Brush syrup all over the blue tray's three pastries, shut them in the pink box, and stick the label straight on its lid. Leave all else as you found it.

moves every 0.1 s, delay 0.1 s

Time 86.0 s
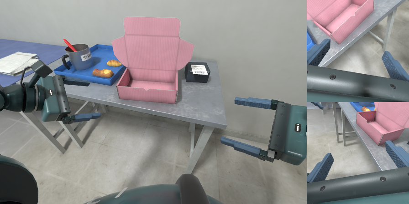C542 R546563307426532559550467580110e590607231 L451568331561553559543541419110e396598257

hold
R500498500 L500498500
R500492500e500492500 L500491500e500492500
R500483500e500483500 L500483500e500483500
R500476500e501477501 L500476500e499477501
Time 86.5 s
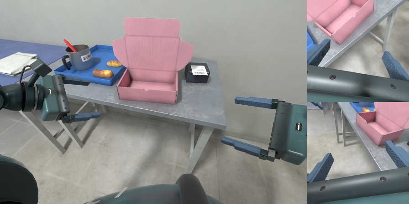C542 R546562307426532559550467580110e591608231 L451568331561553559543541419110e395599258

R500474500e502476504 L500474500e498476504
R500475500e502477503 L500475500e498476503
R500477500e501478501 L500477500e499478501
R500479500e500479500 L500479500e500479500
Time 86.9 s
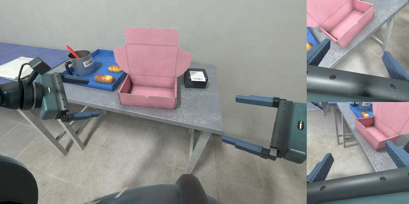C542 R547561307426532559550467580110e591607232 L451566331560553559543541419110e395598259

R500480500e499480499 L500481500e501480499
R500480500e499480499 L500481500e501480499
R500483500e498480496 L500483500e502481496
R500489500e496485493 L500489500e503486494
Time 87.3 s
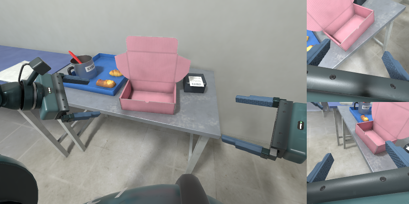C542 R547561307426532559550467580110e591607232 L451567331560553559543541419110e395598259

hold
R500500500
hold
hold
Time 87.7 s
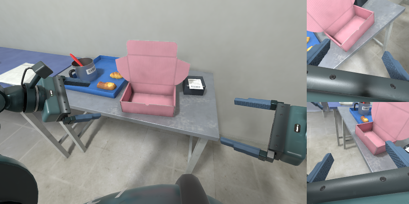C542 R546563307426532559550467580110e590607230 L451569331561553559543541419110e396598257

hold
L500499501
L499498504502500501500
L497496510505499501500
L494493518508498502500e497497504
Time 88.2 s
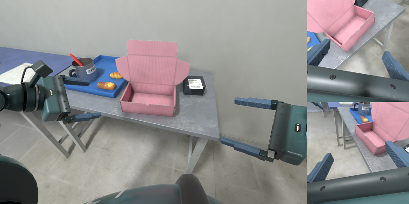C542 R546563307426532559550467580110e590607231 L451568332560553560542543420110e396598258

L491491526512498504500e495495506
L487487532515498507500e494494509
L483484538519497509500e494493509
L480480543523495512500e493491510
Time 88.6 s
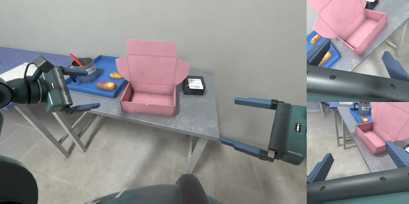C542 R546563307426532559550467580110e590607231 L447564342556546569541557429110e394596260

L476478547525494515500e493490511
L472474549528494519500e492489512
L469470549530493524500e491487513
L466466548532492529500e491486513
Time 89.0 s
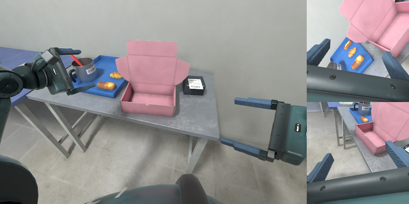C542 R546563307426532559550467580110e590607231 L436554363540526588526588462110e390590266

L465462546534491534500e491484513
L465460541535490539500e490483513
L468458535535489544500e490481513
L473457529534488549500e490480512
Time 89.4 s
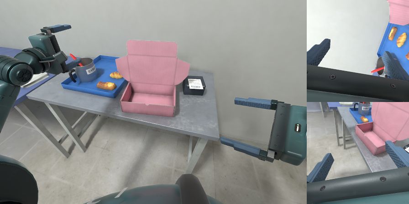C542 R546563307426532559550467580110e590607231 L423540380523500597486599503110e386584271

L479458523534487554500
L486463516533488557500
L493470511532488559500
L499478507530489561500
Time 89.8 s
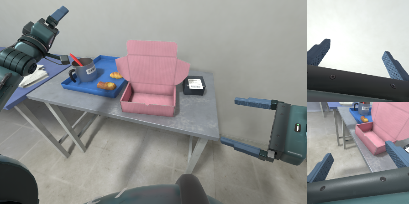C542 R546563307426532559550467580110e590607230 L414524390520469593421551534110e382575275

L504489505528490562500
L505500503527492563500
L504513502524494562500
L500524500521496561500
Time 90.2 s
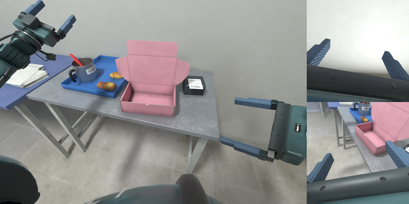C542 R546563307426532559550467580110e590607231 L415519392546461580419445520110e377563278

L495532498518499558500
L488539496515502555500
L481542494512504551500
L474544491509505548500
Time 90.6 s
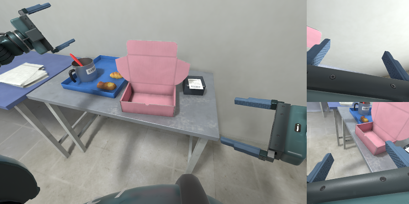C542 R546563307426532559550467580110e590607231 L413531392566486574477403502110e375557278

L470542488505506543500
L467539485502507538500
L466535484500507532500
L467530484499507527500
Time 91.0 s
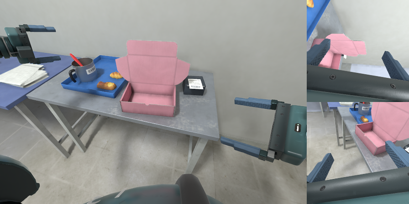C542 R546563307426532559550467580110e590607231 L400549386570524568540408492110e373549276

L471524484498506522500
L475518486498505517500
L481514488498504513500
L488509492498503508500
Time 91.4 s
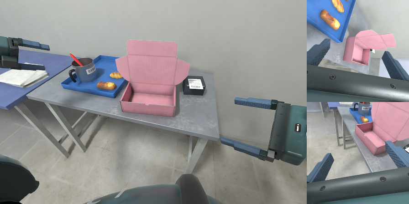C542 R546563307426532559550467580110e590607231 L386560379563550560568427489110e372545275

L495504496
hold
hold
L500500500
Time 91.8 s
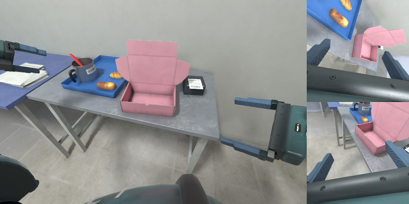C542 R546563307426532559550467580110e590607231 L384562377561553558571431489110e372545275

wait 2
B501503499
B501507497
B502510496
B503513495
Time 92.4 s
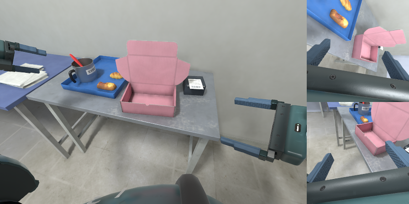C542 R546563307426532559550467580110e591607231 L384562377561553558571431489110e372545274

B504516493
B504520492
B504523491
B505526490
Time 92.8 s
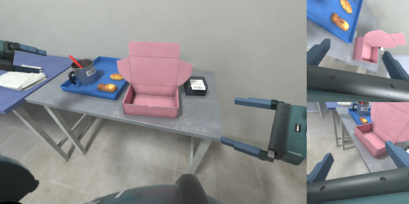C542 R546563307426532559550467580110e591607230 L384562377561554558571431489110e372545274

B506528488
B507530487
B507532487
B507534486
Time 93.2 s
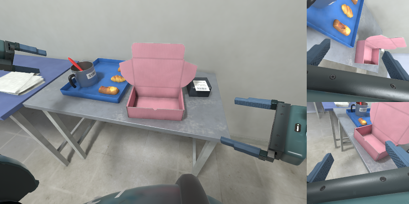C542 R546563307426532559550467580110e592607230 L384562377561553558571431489110e373545273

B508537485
B509538484
B509539484
B508540484
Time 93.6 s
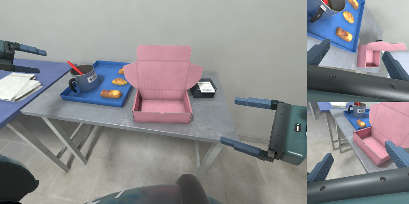C542 R547563307426532559550467580110e590607230 L384562377561553558571431489110e372545274

B508540484
B509540484
B509541483
B509541483
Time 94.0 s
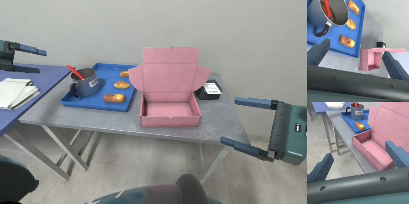C542 R546563307426532559550467580110e592607230 L384562377561553558571431489110e373545273

B509540483
B509538484
B508537485
B508537485
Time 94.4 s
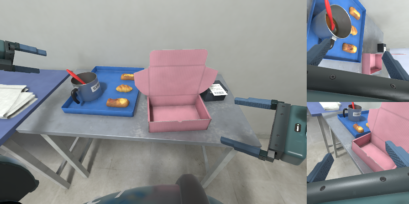C542 R546563307426532559550467580110e590607230 L384562377561554558571431489110e371545274

B507535486
B507533487
L501500500500500501500 B506530488
B506528488
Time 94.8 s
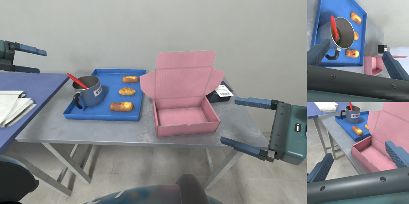C542 R546563307426532559550467580110e592607230 L384562377561553558571431489110e373545273

B506525489
B505523490
B504520492
B503517493
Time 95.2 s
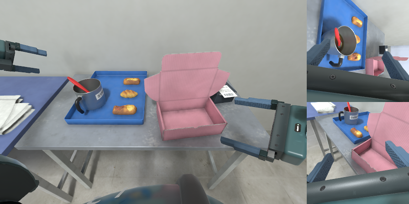C542 R546563307426532559550467580110e590607230 L384562377561554558572431489110e372544274

B503513495
B502510496
B502507497
hold
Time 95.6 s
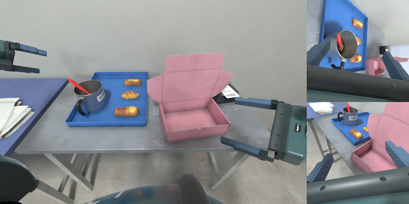C542 R547563307426532559550467580110e590607231 L384562377561554558572431489110e372544274

hold
hold
hold
L499500500
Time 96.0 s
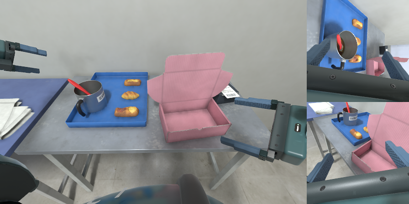C542 R546563307426532559550467580110e590607231 L384562377561554558572431489110e371544275

hold
hold
hold
hold
Le501506503
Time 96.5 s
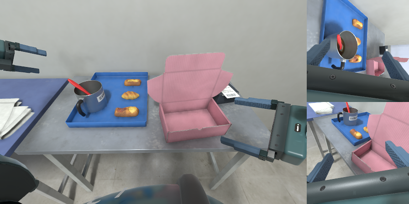C542 R546563307426532559550467580110e590607231 L384562377561554558572431489110e372544274

Le503514504
Le505520506
Le507522507
Le508522509
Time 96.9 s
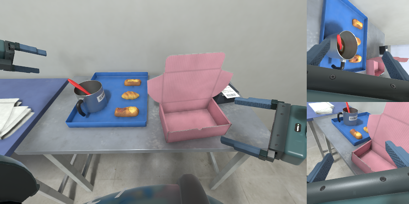C542 R546563307426532559550467580110e590607231 L384562377561554558572431489110e373549276

L499500500e510522510
Le512522512
Le513520513
hold
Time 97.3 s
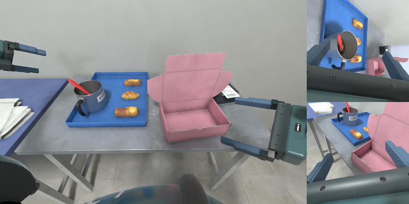C542 R546563307426532559550467580110e590607231 L384562377561554558572431489110e377558280

hold
L500500499
hold
hold
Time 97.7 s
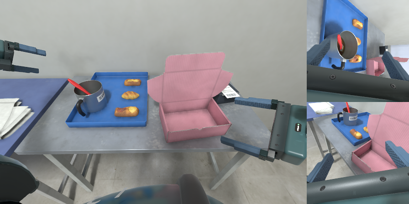C542 R546563307426532559550467580110e590607231 L384562377561554558572431489110e378561282

R506497505498501500460 L501507502500500500460
R513494511495503500460 L502515504500500500460
R524490521491506499460 L503522507500500500460e507512502
R532485527488508499460 L504524507500499500460
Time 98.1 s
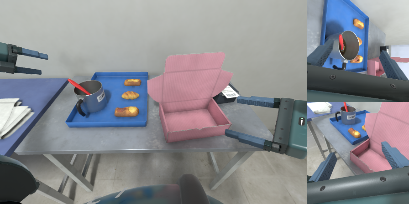C542 R550561310428535560552471580091e593605234 L384566378561554558572431489093e379562282

R535480527486509499460 L504525507500499500460
R534475524486510499460 L504526507500500500460
R531469519486511498466 L503526507500500500467
R529465516487511498500e529452529 L503525507
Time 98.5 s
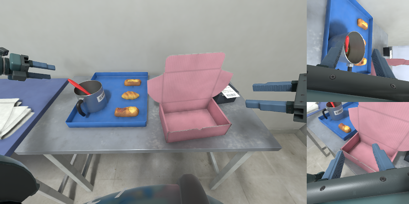C542 R565550322438550560564487576050e608588251 L386578382561554558571431489053e382568283

R529467519487510497500e528448523 L503523506
R529475523487509498500e523449518 L502518505
R524483522489507498500e517459511 L501510504
R517489516493505499500e509473508 L501504502
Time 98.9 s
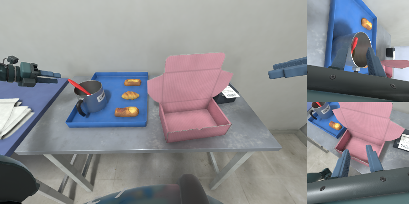C542 R576540329446561558572498569034e616572258 L387585384561554558572431489038e384570284

R508494508 L500500500
hold
R500500500
hold
L501500500
L504505503
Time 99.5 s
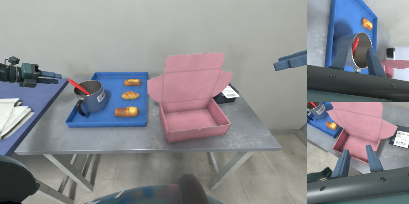C542 R579538332448564557574500567034e618565260 L387586384561554558572431489038e384571285

L509510506
L513514509500499500500
L516516511
L515515512
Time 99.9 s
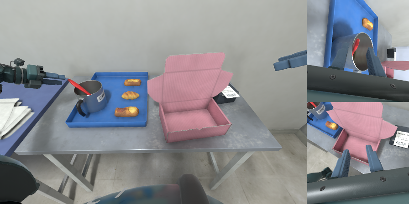C542 R579538332448564557574500567034e618565260 L390589386561554559572431489038e386573286

L513512512
L511509510
L509508508
L505505505
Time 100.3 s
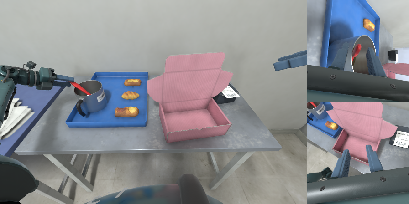C542 R579538332448564557574500567034e618565260 L396594391560554559572431490038e389575289

hold
hold
L500500500500500500462
hold
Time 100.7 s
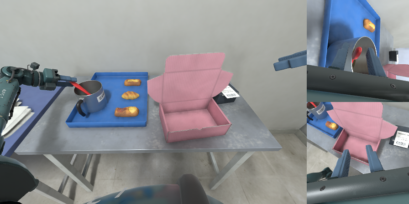C542 R579538332448564557574500567034e618565260 L397596392560554559572431490038e390575290

hold
hold
hold
hold
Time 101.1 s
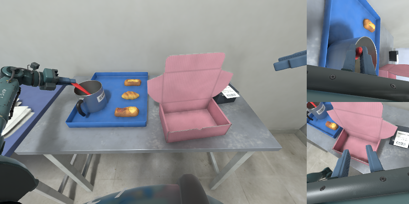C542 R579538332448564557574500567034e618565260 L397596392560554559572431490010e390575290

hold
hold
hold
hold
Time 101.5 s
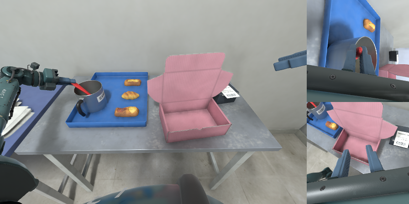C542 R579538332448564557574500567034e618565260 L397596392560554559572431490010e390575290

hold
hold
hold
L499491500
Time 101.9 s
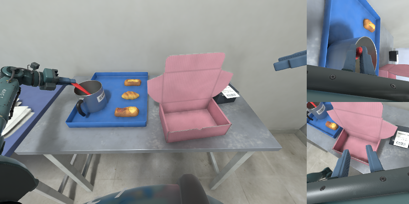C542 R579538332448564557574500567034e618565260 L397596392560554559572431490010e390575290

L498480500
L498467501501500502500
L499460501501500504500e495486505
L500452501501500506500e495483506
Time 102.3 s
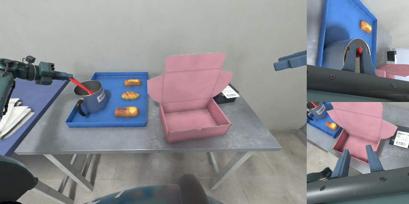C542 R579538332448564557574500567034e618565260 L397586392559555559573433489010e389572290

L502448501501500508500
L503447501501500509500
L503448502502500509500
L502459501502500506500
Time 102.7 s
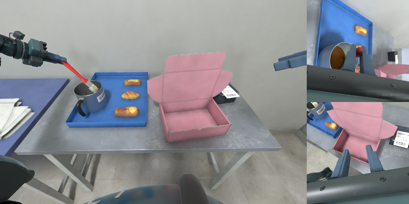C542 R579538332448564557574500567034e618565260 L397565393552561560581442489010e387564293

L502472501501500504500
L500486501
L500495500
L500500500
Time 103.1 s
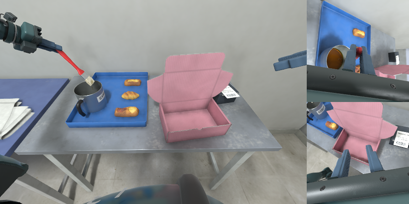C542 R579538332448564557574500567034e618565260 L398555393549563561584447488010e386557296

hold
hold
hold
hold
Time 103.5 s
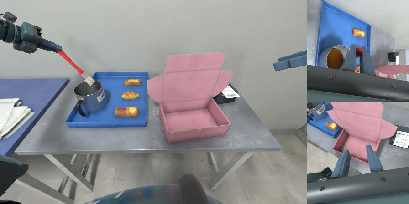C542 R579538332448564557574500567034e618565260 L398555393549563561584446488010e386557296

hold
L500500500500500501500
hold
hold
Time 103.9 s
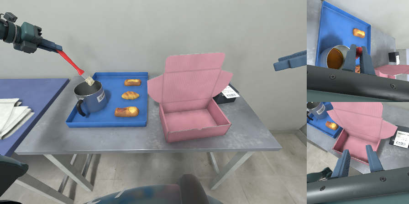C542 R579538332448564557574500567034e618565260 L398555393548563561584447488010e387557296

hold
hold
hold
hold
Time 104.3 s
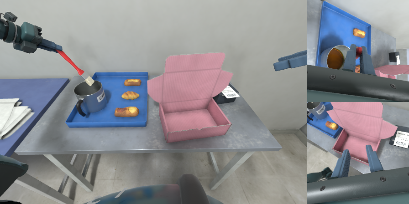C542 R579538332448564557574500567034e618565260 L398555393548563561584447488010e387557296

hold
hold
hold
L509500495
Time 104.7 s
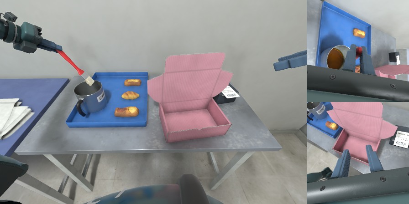C542 R579538332448564557574500567034e618565260 L398555393548563561584447488010e387557296

L520499490500501499500
L534499484e496514489
L544499479e496516487
L550502476499500499500e496516486
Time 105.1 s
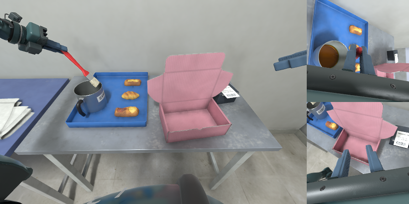C542 R579538332448564557574500567034e618565260 L408554389549563561584447488010e385560293

L548505475499499497500e497515486
L545514474499498496500e497519482
L540524475500496495500e498523478
L532535477500495494500e500528474
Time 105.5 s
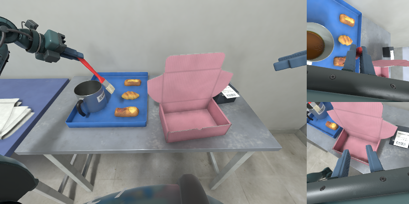C542 R579538332448564557574500567034e618565260 L429560377549561563582443491010e383570284

L523542479499493493500e503532471
L517547481499492493500
L514546483499493493500
L510538487499494494500
